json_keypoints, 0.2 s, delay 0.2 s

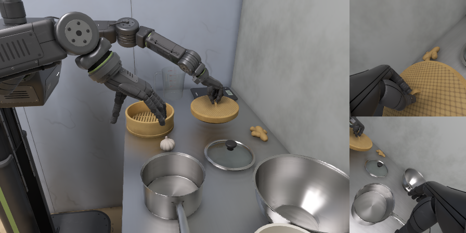R 403 -401 297, 0 0 -100, 100 0 0, 81, tips 13 -10 103, 18 89 104, 3 90 105, -11 90 102, -24 88 86. L 720 40 106, 9 0 -100, -100 0 -9, 1, tips 13 -33 104, 13 -47 106, 3 -47 105, -10 -37 101, -23 -41 92. Camera 405 -885 570, 14 86 -49, 99 -15 2
{"right": {"points": [403.2, -401.8, 416.6, 352.6, -401.5, 296.7, 453.2, -401.4, 296.5], "thumb": [12.5, -10.3, 103.3], "index": [17.8, 89.0, 104.3], "middle": [3.3, 89.6, 105.3], "ring": [-10.6, 89.9, 102.2], "little": [-23.7, 87.8, 85.8]}, "left": {"points": [709.4, 39.3, 225.9, 709.5, 39.7, 105.5, 730.6, 39.7, 107.3], "thumb": [13.2, -33.0, 104.1], "index": [13.5, -46.5, 105.8], "middle": [3.2, -47.0, 105.4], "ring": [-9.9, -36.9, 100.9], "little": [-22.8, -41.3, 92.0]}}

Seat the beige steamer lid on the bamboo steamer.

{"right": {"points": [403.5, -401.8, 416.3, 353.0, -401.7, 296.4, 453.6, -401.6, 296.2]}, "left": {"points": [709.7, 38.6, 234.3, 710.0, 39.1, 113.9, 729.9, 39.1, 115.6], "thumb": [15.9, -54.7, 94.2], "index": [16.1, -31.2, 99.5], "middle": [4.0, -38.8, 101.6], "ring": [-10.5, -40.6, 102.4], "little": [-23.2, -42.1, 92.0]}}
